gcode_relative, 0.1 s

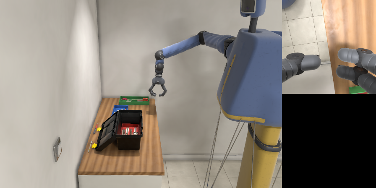R 592 -559 193, 2 12 -99, 100 -6 1, 24, tips 0 -24 159, 15 23 160, -15 23 160. Base. Camera 475 1442 1061, 12 -91 -39, -99 -14 1

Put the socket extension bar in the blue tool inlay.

G91 G1 X5.4 Y24.0 Z-0.4 A-0.4 B0.1 C0.6 S24.6
